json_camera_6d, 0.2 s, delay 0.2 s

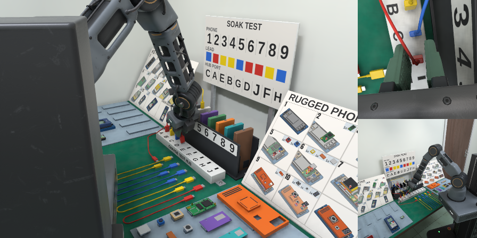R 5 37 989, -11 57 81, 84 -39 39, 21. Base. Camera 1307, 0 -92 -39
{"arm": {"position": [0.005, 0.037, 0.989], "rotation": [-0.540, -0.720, 0.436, 0.835, -0.393, 0.385], "gripper": 0.021}, "base": [0.000, 0.000, 0.000]}

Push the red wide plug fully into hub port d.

{"arm": {"position": [0.009, 0.045, 0.994], "rotation": [-0.539, -0.721, 0.436, 0.836, -0.391, 0.385], "gripper": 0.009}, "base": [0.000, 0.000, 0.000]}
